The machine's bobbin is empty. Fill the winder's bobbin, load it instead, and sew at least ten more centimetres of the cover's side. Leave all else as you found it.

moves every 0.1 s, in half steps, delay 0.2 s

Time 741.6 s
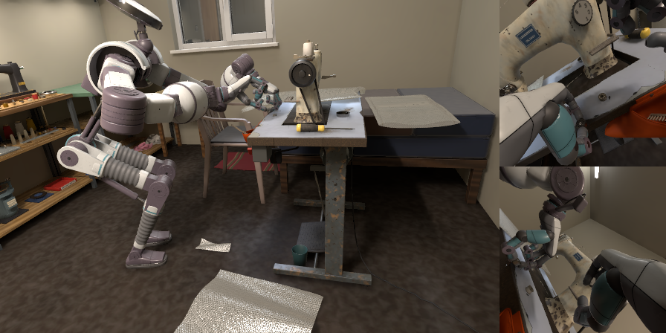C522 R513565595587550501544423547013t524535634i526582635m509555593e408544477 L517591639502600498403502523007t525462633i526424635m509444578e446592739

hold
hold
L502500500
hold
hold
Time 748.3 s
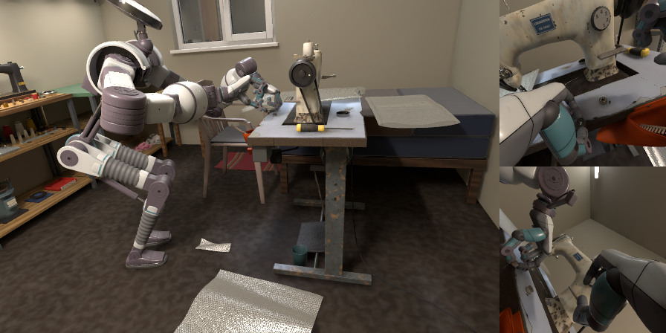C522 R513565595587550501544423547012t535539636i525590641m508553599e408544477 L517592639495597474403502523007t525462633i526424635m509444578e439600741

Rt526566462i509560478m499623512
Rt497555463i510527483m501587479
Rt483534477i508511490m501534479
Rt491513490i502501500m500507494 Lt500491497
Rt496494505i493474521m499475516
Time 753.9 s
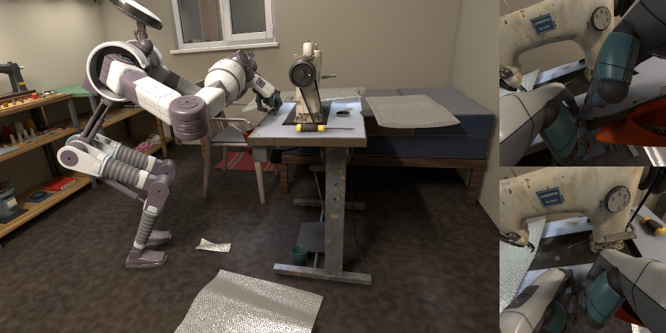C522 R515579631506576565580535452000t530554600i526559654m508555593e448561507 L517592639495597474403502523007t524462633i526424635m509444578e439600741

R504510509
R504508509
R504508509
R504508509
R502508509
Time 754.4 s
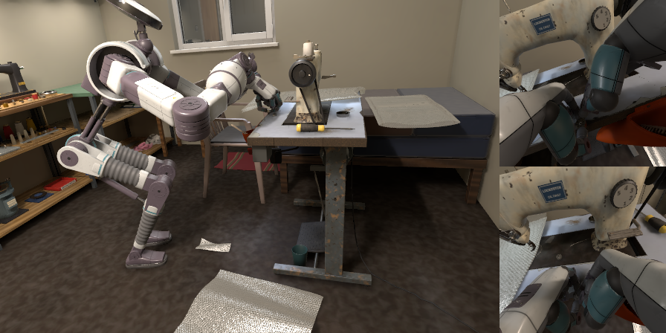C522 R516581633506576565580535452000t530554600i526559654m508555593e449562509 L517592639495597474403502523007t524462633i526424635m509444578e439600741

R502508509
R504508509
R504508509
R504508511500498500500
R502508509
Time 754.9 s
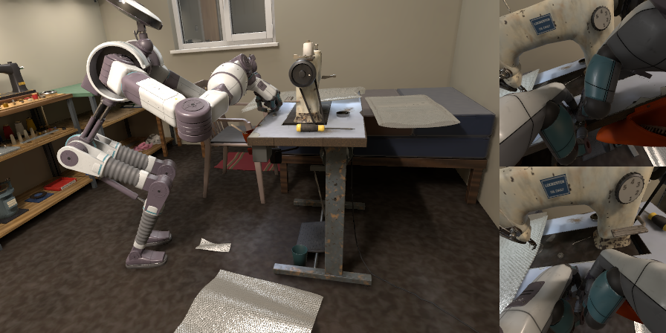C522 R516583636506576565580535452000t530554600i526559654m508555593e450564511 L517592639495597474403502523007t524462633i526424635m509444578e439600741

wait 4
R500502500
hold
hold
hold
R502502500
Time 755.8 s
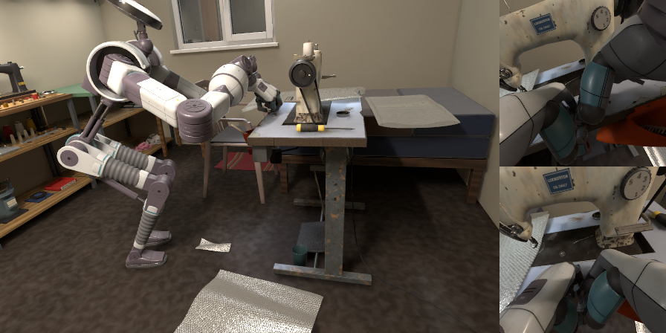C522 R517584637505576565581535452000t530554600i526559654m508555593e451564511 L517592639495597474403502523007t524462633i526424635m509444578e439600741

hold
hold
R500502500
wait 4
R500502500
hold
hold
hold
R502502500
hold
hold
R500502500
hold
hold
Lt502491496
hold
hold
R500502500
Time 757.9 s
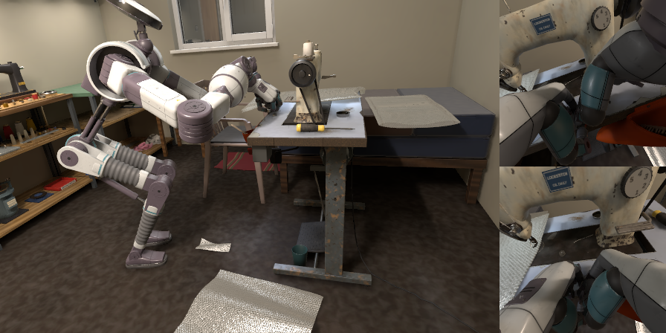C522 R516585637505576565581535452000t530554600i526559654m508555593e451565511 L517592639495597474403502523007t525462633i526424635m509444578e439600741

L500500500
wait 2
R502502500
hold
R500502500i499502501
hold
R500502500
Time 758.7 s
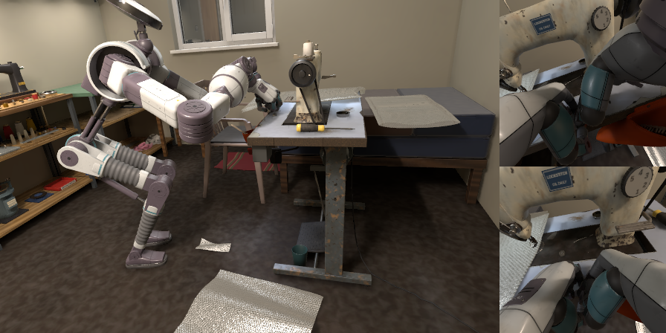C522 R517585637505576565581535452000t530554600i526559653m508555593e451565511 L517592639495596474403502523007t525461633i526423635m509444578e439600741

Ri500501500
hold
R500500500
R500496500i499502501
R500494500e504490501
R500492500i500501500
R500492500i500499500
hold
Ri500499500
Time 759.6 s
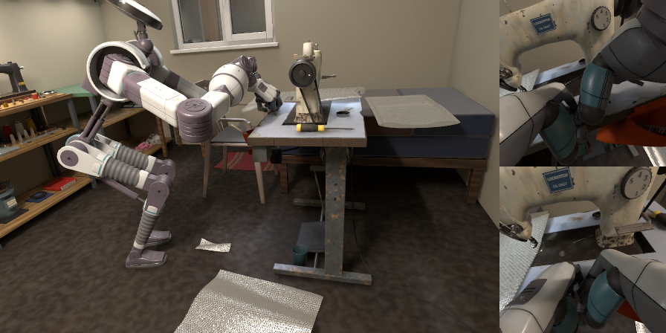C522 R517584637505576565581535452000t530555600i526561654m508555593e451564511 L517592639495596474403502523007t525461633i526423635m509444578e439600741

hold
hold
R498492489
R495482478500502500500
R490470463
R486464454
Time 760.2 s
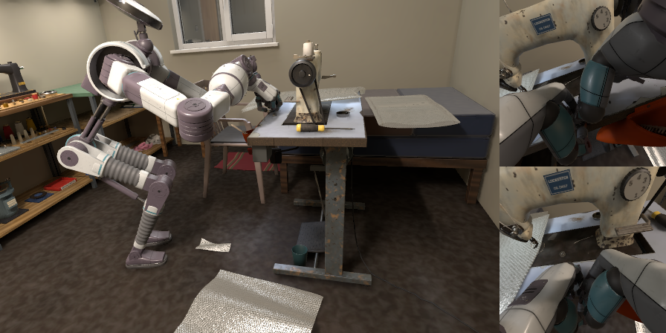C522 R516583636505576565581535452000t530555600i526561654m508555593e450563510 L517592639495596474403502523007t525461633i526424635m509444578e439600741

R485460449
R483460451e469466460
R483460453
R483462453
R485468459
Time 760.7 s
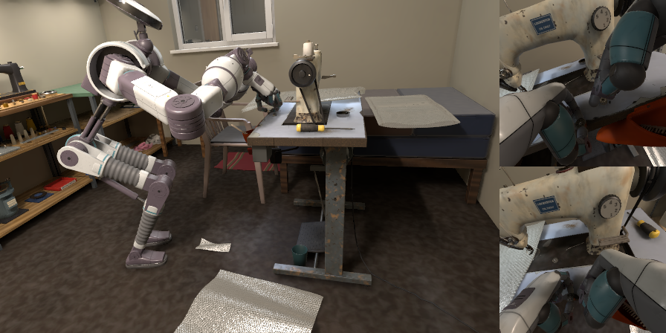C522 R512572623506576565580535452000t530555600i526561654m508555593e443556500 L517592639495596474403502523007t525461633i526423635m509444578e438600741

R489476471
R494488484
hold
hold
R501500502
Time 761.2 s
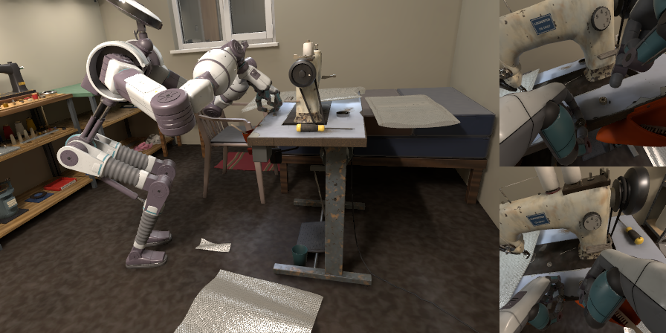C522 R509567616506576565580535452000t530555600i526561654m508555593e438552495 L517592639495596474403502523007t525461633i526423635m509444578e438600741

hold
hold
L502498500
L502494500
hold
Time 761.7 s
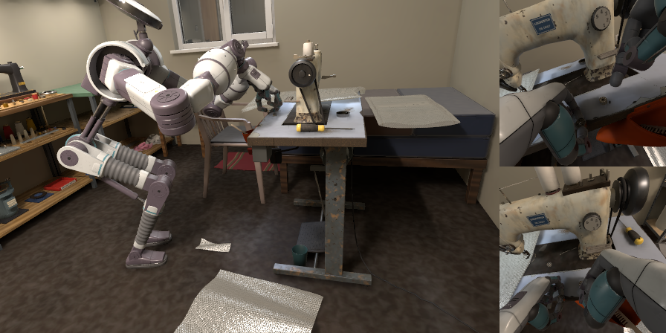C522 R509567617506576565580535452000t530555600i526561654m508555593e438552495 L517592639495596474403502523007t525461633i526423635m509444578e438600741

L500496498
hold
hold
hold
L498498501
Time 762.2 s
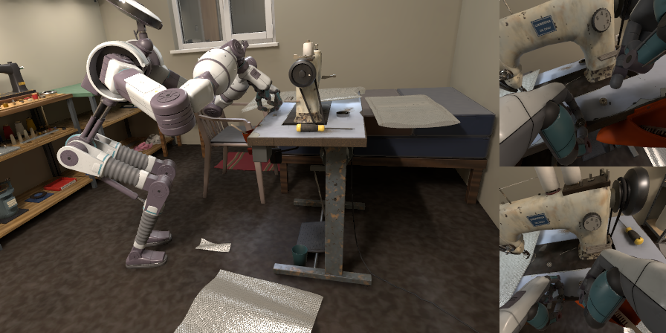C522 R509567617506576565580535452000t530555600i526561654m508555593e438552495 L517591639495596474403501523007t525461633i526423635m509444578e439600741

L496496501
L496496501
hold
hold
hold
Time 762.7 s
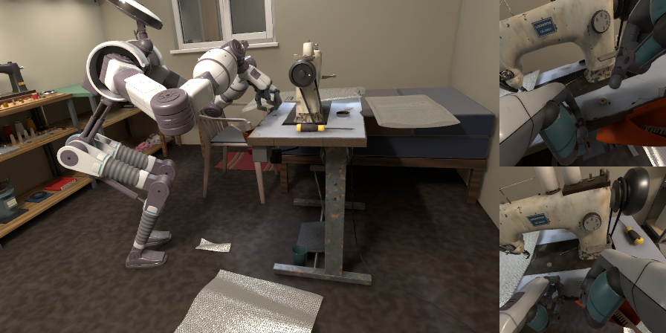C522 R509567617506576565580535452000t530555600i526561654m508555593e438552495 L516591639496596474403502523007t525461633i526423635m509444578e439600741

L498496501
L495494503
Lt500491497
hold
hold
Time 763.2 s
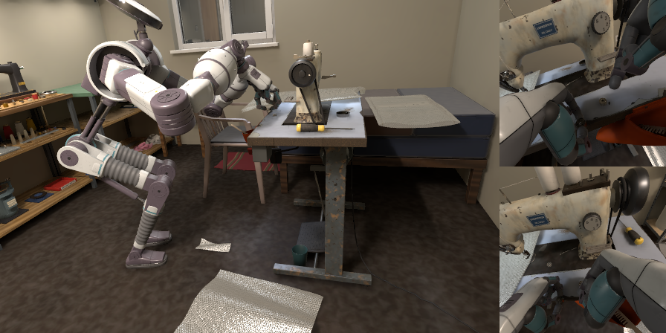C522 R509567617506576565580535452000t530555600i526561654m508555593e438552495 L516590639496596474403502523007t524461633i526423635m509444578e439599742

hold
L498498500
L496494499
hold
hold
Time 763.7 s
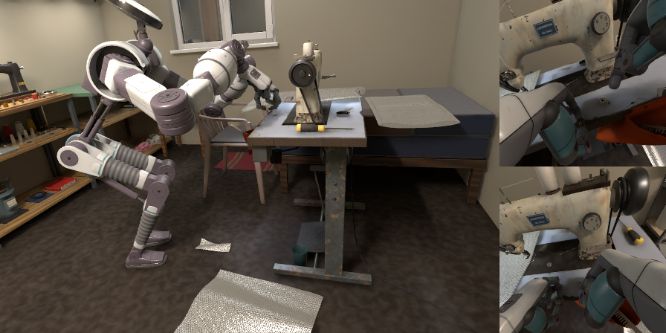C522 R509567617506576565580535452000t530555600i526561654m508555593e438552495 L515589639495596474403501523007t524461633i526423635m509444578e439599742

hold
hold
L500498502
L500494502
hold
hold
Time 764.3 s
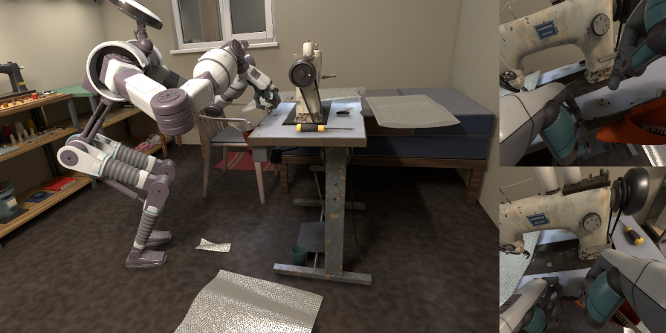C522 R509567617506576565580535452000t530555600i526561654m508555593e438552495 L515589639495597474403501523007t524461633i526423635m509444578e439599742

hold
L498498500
L498494500
hold
hold
hold
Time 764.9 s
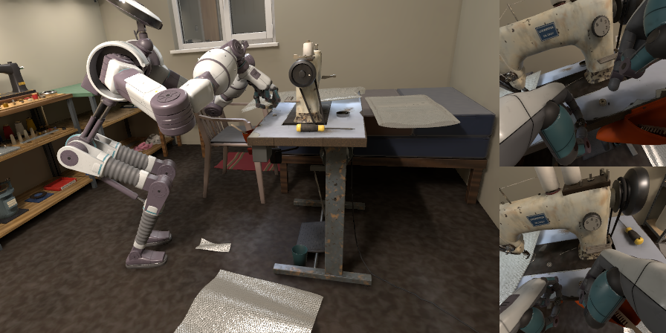C522 R509567617506576565580535452000t530555600i526561654m508555593e438552495 L515588639495596474403502523007t524461633i526423635m509444578e439599742

L500498500
L500494500
hold
hold
hold
L508500500500500498500
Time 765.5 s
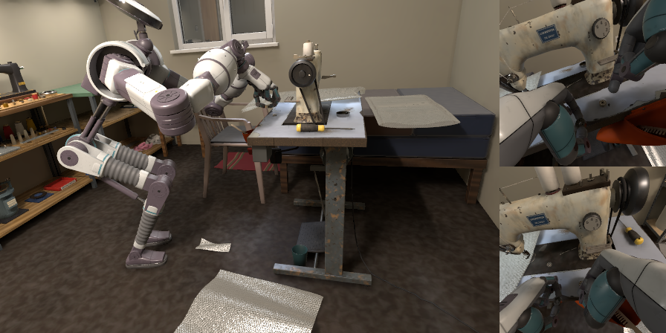C522 R509567617506576565580535452000t530555600i526561654m508555593e438552495 L515587639495596474403502523007t524461633i526423635m509444578e440598741

L515500499503500497500
L516502500503498495500
L516502500501498494500
L516502500501498494500
L516500500501500494500
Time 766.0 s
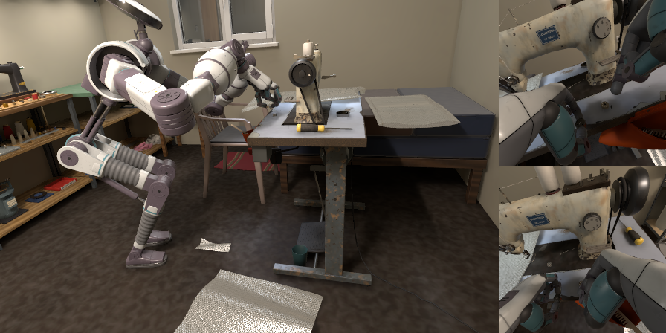C522 R510567617506576565580535452000t530555600i526561654m508555593e438552495 L518587639499597476403504522007t524461633i526423635m509444578e440598741

L516500500502500492500
L518502500502498492500
L516504500503498495500
L515506497503498497500e504494501
L515506497501500496500t502492498i501508496e503496503
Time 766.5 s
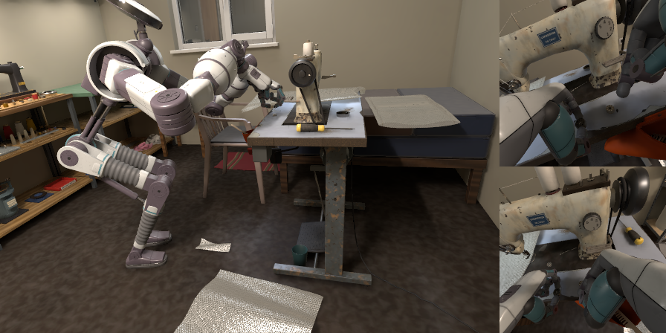C522 R509567617506576565580535452000t530555600i526561654m508555593e438552495 L522588639504597477403509521007t524461633i526423635m509444578e441598740

L515508499501500496500
L515510499501500494500
L515508499
L515508499501498496500
L513506499501498496500
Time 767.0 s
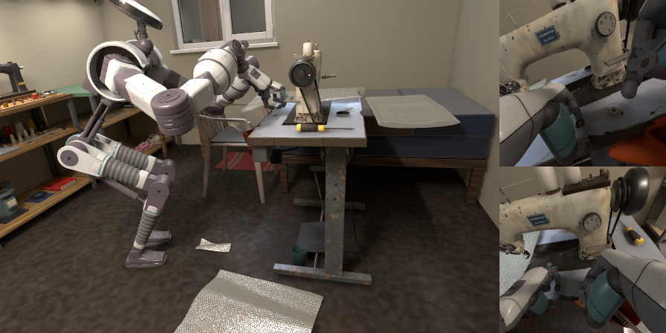C522 R510567617506576565580535452000t530555600i526561654m508555593e438552495 L526590639507597479403512521007t524462634i526423635m509444578e441597740

L509506498
hold
hold
hold
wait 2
L500502500
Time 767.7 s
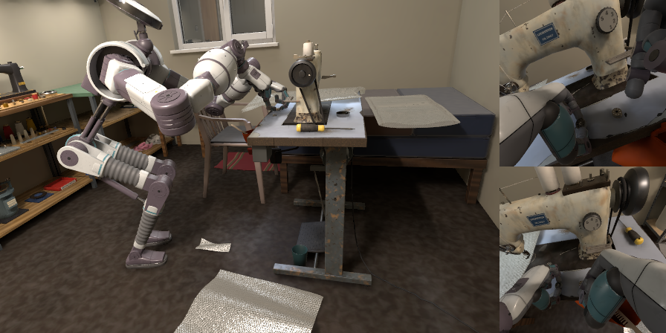C522 R509567617506576565580535452000t530555600i526561654m508555593e438552495 L528591639509597479403514520007t524462634i526423635m509444578e441598740

hold
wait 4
L500502500
hold
hold
hold
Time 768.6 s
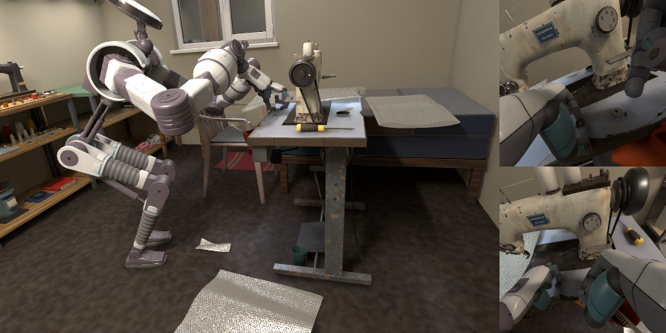C522 R509567617506576565580535452000t530555600i526561654m508555593e438552495 L528591639509597479403514520007t525462634i526423635m509444578e441598740

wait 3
L500502500
hold
hold
Lt501493497i501505497
Lt500498499i500502499
L500502500t500501500i500500501
Li500500501
Lt500501500i500500499
Li500500499
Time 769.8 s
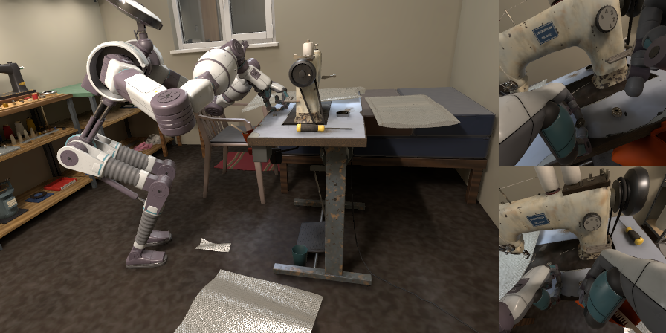C522 R509567617506576565580535452000t530555600i526561654m508555593e438552495 L528591639509597479403514520009t524462633i526422636m509444578e441598740

hold
Lt500501501
Li500501499
hold
Lt500502501
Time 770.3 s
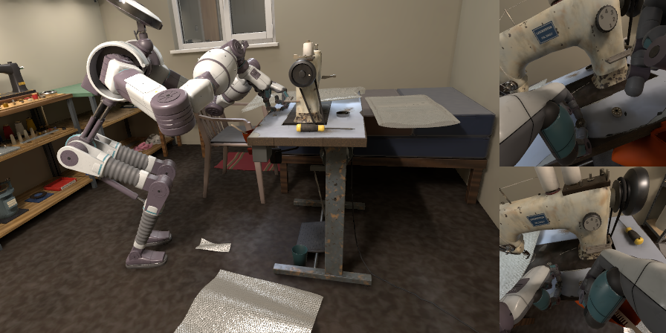C522 R509567617506576565580535452000t530555600i526561654m508555593e438552495 L528591639509597479403513520009t525462633i526421635m509444578e441598740

hold
Lt500506502i500497500
Lt500509502i499494500m500501506
Li499494500m500501507
Lt499507500i499497500m500500507
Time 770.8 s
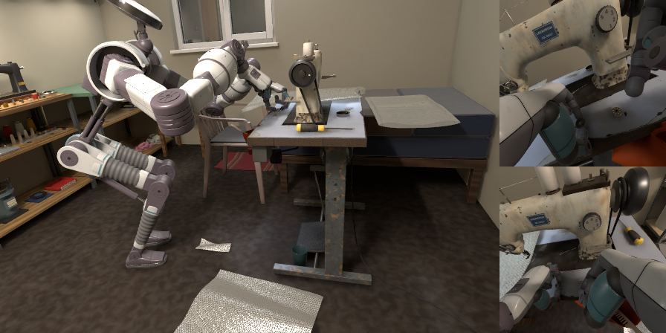C522 R509567617506576565580535452000t530555600i526561654m508555593e438552495 L528591639509597479403513520012t525465634i526420635m509444579e441598740

Lm500500507
Lm500500506
L500504500t499502501m500501505
hold
Lt500501501
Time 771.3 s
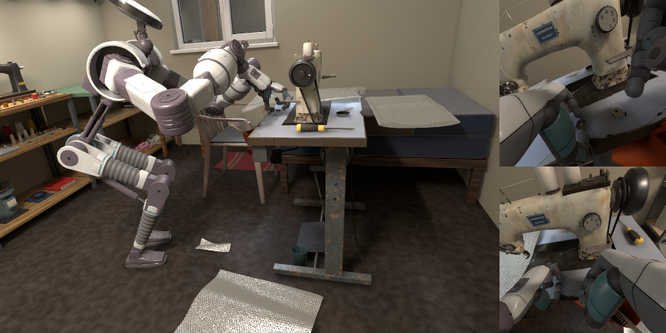C522 R509567617506576565580535452000t530555600i526561654m508555593e438552495 L528591639509597479403513520019t524470633i525415635m509446592e441598740

Lm500500501
Lt499500500
hold
Lt499499500
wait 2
R496490483 Lt500499501
R491478461
R484464437497496497500
R483458426493492496500e440456451
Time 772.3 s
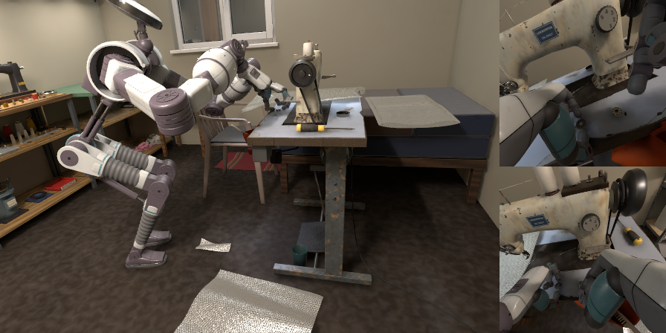C522 R508564612506576564580535452000t530555600i526561654m508555593e435551493 L528591639509597479403513520017t524469633i525415635m509446593e441598740

R489464427485486492500
R495474435480482489500
R497486444479478487500
R500486449479478487500
R499488451479478487500
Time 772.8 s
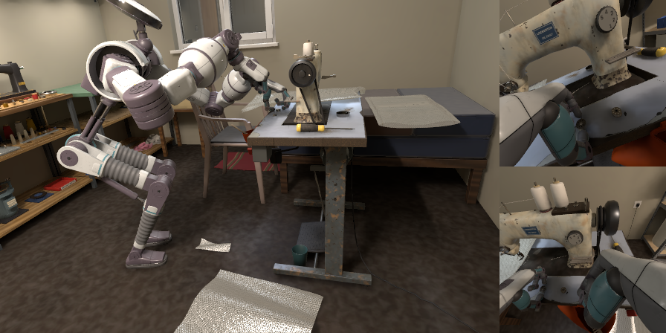C522 R505557595504584553589521460000t530555600i526561654m508555593e422542483 L528591639509597479403513520017t524468633i525415635m509446593e441598740

R499488452479478487500
R498488450479476487500 Lt500500501
R497488452479478487500
R500490459482482490500
R499494471485486492500
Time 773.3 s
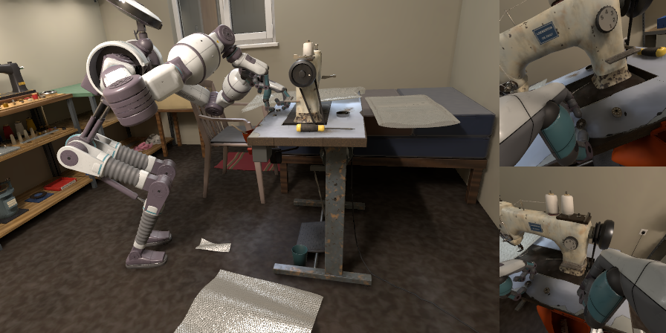C522 R505555583505592539597505475000t530555600i526561654m508555593e412537477 L528591639509597479403513520017t524468633i525415635m509446593e441598740

R500498484493492496500
hold
hold
R502500500
hold
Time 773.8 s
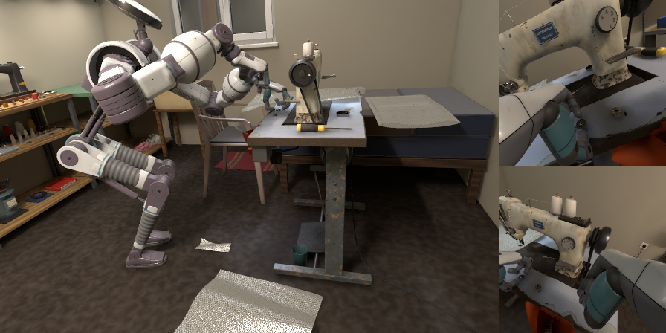C522 R505554579506594533598500481000t530555600i526561654m508555593e408536476 L528591639509597479403513520017t524468633i525415635m509446593e441598740

hold
L502502499
L504498499
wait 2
Lt500500499
hold
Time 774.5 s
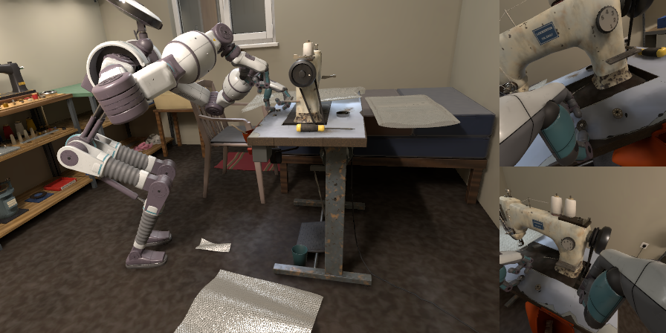C522 R505554579506594533598500481000t530555600i526561654m508555593e409536476 L529591639509597479403513520017t524468633i525415635m509446593e441597740

hold
Le505488512
Le512468528
Le515452541
Le515444543
Le512450536
hold
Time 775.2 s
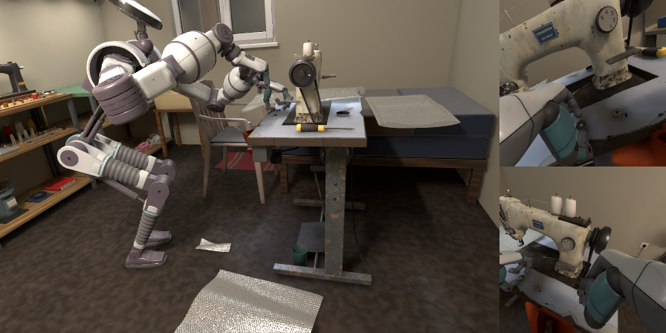C522 R505554579506594533598500481000t530555600i526561654m508555593e409536476 L529591639509597480403514520017t524468633i525415635m509446593e444589746

hold
hold
hold
L500498500511500498500
L500498500524500495500
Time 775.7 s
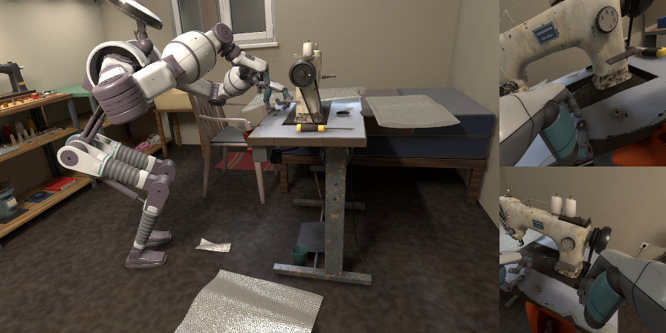C522 R505554579506594533598500481000t530555600i526561654m508555593e409536476 L529591639509597480403513521017t524468633i525415635m509446593e445586749

L501496496530502495500
L499498496532502495500e533462481
L499498498530500495500
L500498500530500495500
L500498498530500497500
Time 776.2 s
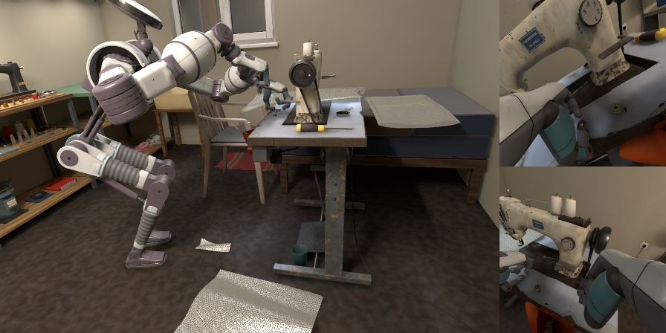C522 R505554579506594533598500481000t530555600i526561654m508555593e409536476 L529590639513599502404513524017t524468633i525415635m509446593e452579744

L501496496530500497500
L499498496532500495500
L499500498532500495500
L499498498530502495500e527464474
L499498498530502497500
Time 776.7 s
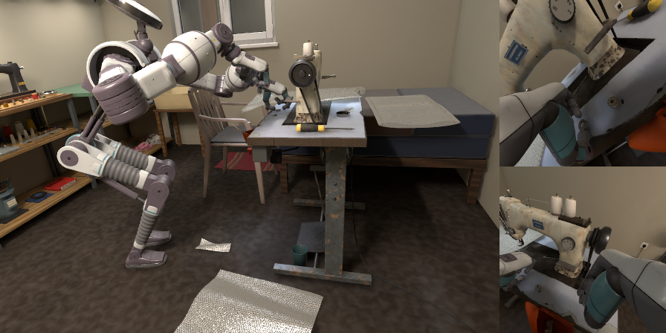C522 R505554579506594533598500481000t530555600i526561654m508555593e409536476 L529590640517594528404510527017t524468633i525415635m509446593e458571737

L500498498530500497500
L499498496530500497500
L500500498530500495500
L499498498530502495500
L498500500530500495500
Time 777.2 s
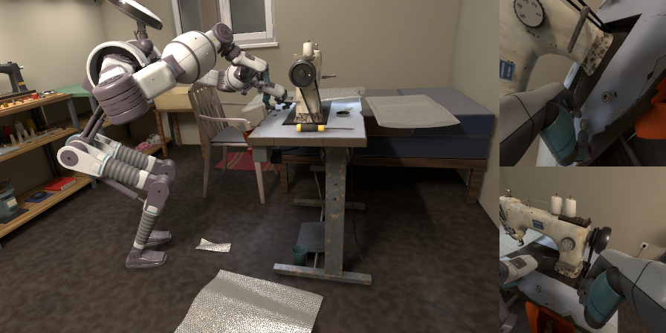C522 R505554579506594533598500481000t530555600i526561654m508555593e409536476 L529589640521582553405506530017t524468633i525415635m509446593e464564730

L500500498530500495500
L501500496530500495500e518468467
L500500498528500496500
L499498498519500498500
hold
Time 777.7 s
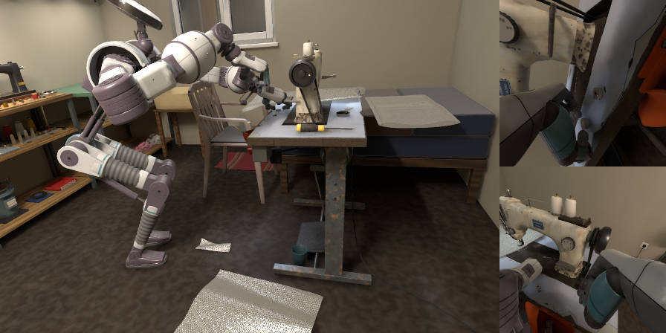C522 R505554579506594533598500481000t530555600i526561654m508555593e409536476 L529588641524565572405502531017t524468633i525415635m509446593e468557723

hold
hold
L500502500499498498500
L500504500499496496500
L500504502499496496500
L500504502499496496500
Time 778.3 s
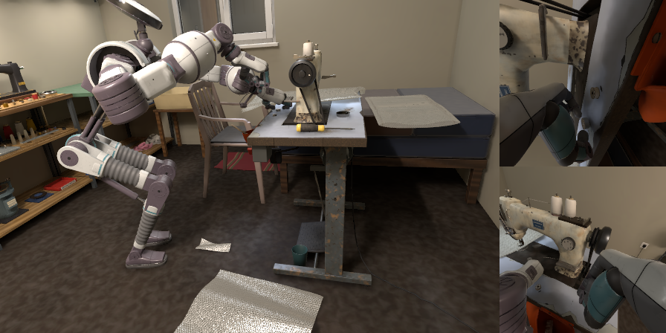C522 R505554579506594533598500481000t530555600i526561654m508555593e409536476 L529589641524564573405503530017t524468633i525415635m509446593e469557721

hold
hold
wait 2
L500502500
hold
hold
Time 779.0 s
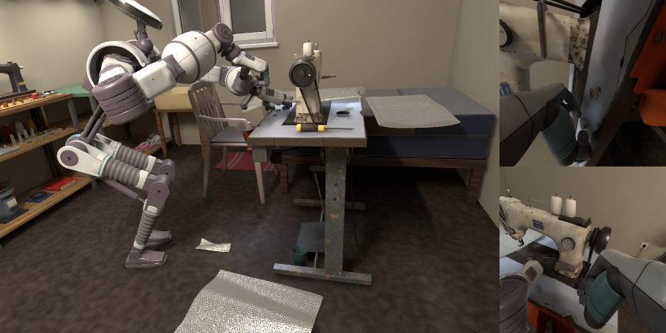C522 R505554579506594533598500481000t530555600i526561654m508555593e409536476 L529589641524564573404505528017t524468633i525415635m509446593e469558721

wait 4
L500502500
hold
hold
hold
L500502500
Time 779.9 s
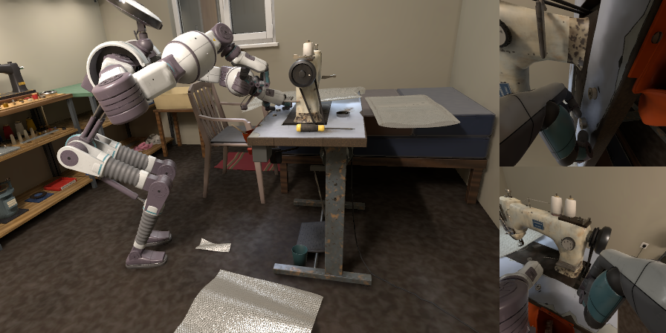C522 R505554579506594533598500481000t530555600i526561654m508555593e409536476 L529590641524564573404505528017t524468633i525415635m509446593e469558721

hold
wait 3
L500500498
hold
hold
hold
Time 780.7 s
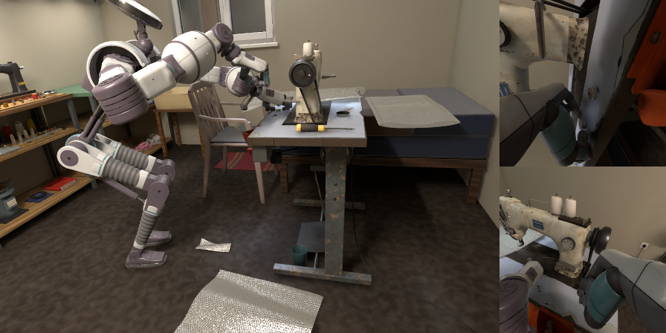C522 R505554579506594533598500481000t530555600i526561654m508555593e409536476 L529590641524564573404505528017t524468633i525415635m509446593e469558721

Lt500499500i500501500
Lt500495500i500504500
hold
Li500504500
hold
Lt500499500
Lt500502500i500501500
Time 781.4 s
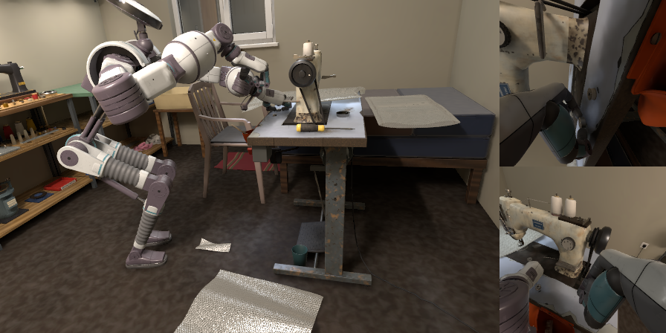C522 R505554579506594533598500481000t530555600i526561654m508555593e409536476 L529590641524564573404505528010t524463633i526420635m509446593e469558721

Lt500500499i500503499m500500497
Lt500499499m500501496
Lt500498499i500503499m500501496
Lt500498500m500500496
Li500503500m500500496
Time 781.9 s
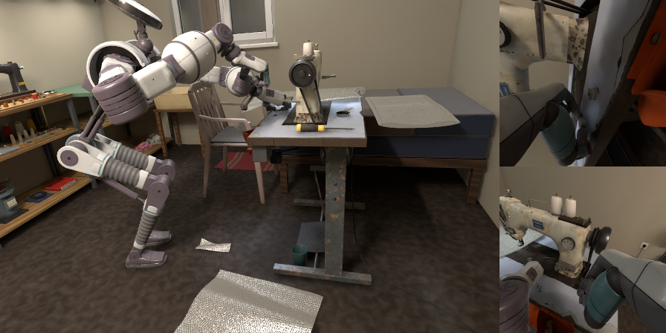C522 R505554579506594533598500481000t530555600i526561654m508555593e409536476 L529590641524564573404505528008t524463632i526422634m509447589e469558721

Lt500498500m500500496
Lt500497499m500500496
Lm500499497
Lt500498500i500501500m500499500
Lt500499500m500500502
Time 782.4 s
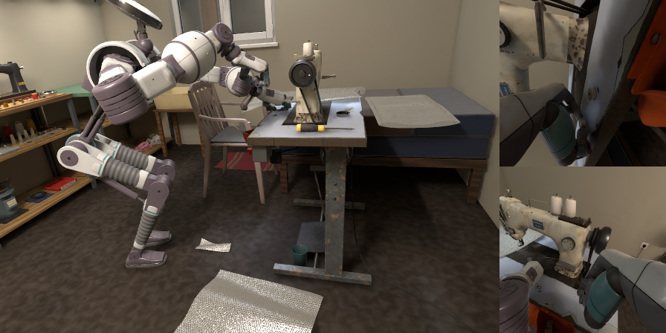C522 R505554579506594533598500481000t530555600i526561654m508555593e409536476 L529590641524564573404505528008t524463633i526423635m509446583e469558721

Lt501499500m500500504
Lt501499500m500500504
Li500501500m500500503
Lm500500503
Lt500499500
